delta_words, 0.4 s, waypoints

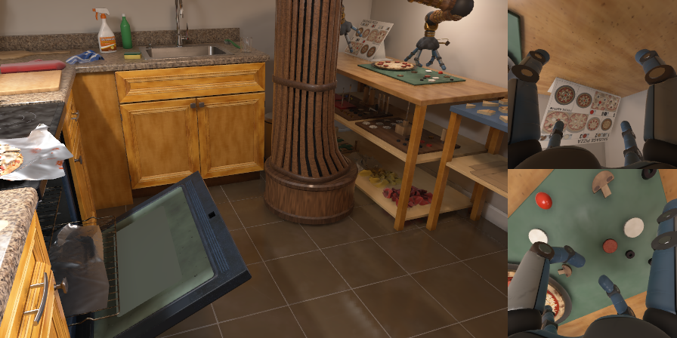R 1059 487 2521, 0 100 0, -88 1 -48, 42, tips 0 -31 163, 143 0 160, 0 30 163, -146 0 158. L 668 406 3017, 36 81 47, -91 42 -2, 195, tips 0 110 179, 110 0 179, 0 -110 179, -110 0 179. Base. Camera 1353, 0 43 90, 100 0 0

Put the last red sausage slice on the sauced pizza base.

R right 15 down 21 near 46 ccw 3 open 1t500500500i504500496m500500500r501500500 L right 0 tipaway 0 B500500500
